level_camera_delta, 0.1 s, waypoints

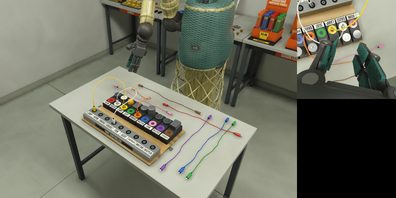R -106 752 1314, -37 92 -11, -29 0 96, 42. Base. Camera 1034, -1 60 80, 100 1 0

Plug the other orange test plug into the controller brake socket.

R499518577498544531500 B500500500
